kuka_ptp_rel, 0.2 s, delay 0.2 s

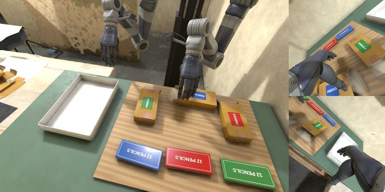R joints 96 16 -46 130 43 -110 -27, 314 -355 139, -2 1 -100, 100 10 -2, 96, tips 15 -12 123, 21 106 124, 4 106 125, -13 107 122, -28 104 102. L joints -32 24 -8 107 -19 -100 32, 442 -8 122, 0 -1 -100, -100 0 0, 96, tips 15 12 123, 21 -105 124, 4 -106 125, -13 -107 122, -28 -104 102. Torso joints 579. Base. Camera 919 -87 547, -67 -12 -74, -20 98 3

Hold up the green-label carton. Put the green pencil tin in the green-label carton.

R: PTP_REL {A1 -5.45, A2 3.80, A3 -1.17, A4 -3.86, A5 3.68, A6 0.97, A7 0.42}
L: PTP_REL {A1 5.52, A2 1.16, A3 3.53, A4 -2.26, A5 4.95, A6 3.76, A7 -6.14}
L: SET_thumb({thumb_x 0.1, thumb_y -1.1, thumb_z 1.1})
L: SET_index({index_x 0.0, index_y 1.2, index_z 1.1})
L: SET_middle({middle_x 0.0, middle_y 1.6, middle_z 0.0})
L: SET_little({little_x 0.1, little_y 0.2, little_z 1.2})
